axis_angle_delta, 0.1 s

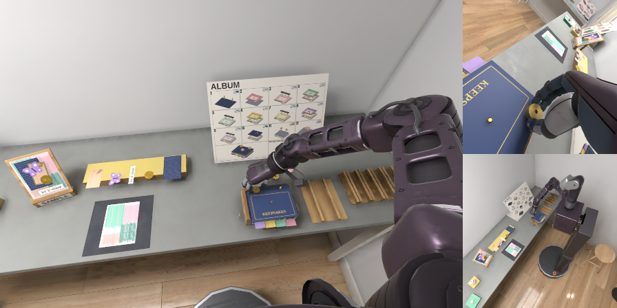R 427 -177 930, 0 0 -100, 10 99 0, 17, tips 11 24 104, 20 54 105, 5 53 104, -8 33 51, -17 33 47. Base. Camera 122 -21 1575, 57 -14 -81, -24 -97 0

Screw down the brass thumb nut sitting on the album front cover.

position: -0.1 0.2 0.1; rotation: 0.02 0.00 -1.00 30.0; gripper: 0.2; thumb: 0.4 1.0 -0.2; index: -0.1 -0.4 -0.1; middle: 0.0 -0.4 -0.2; ring: 0.0 0.0 -0.2; little: 0.0 0.0 -0.2
base: 0.0 0.0 0.0
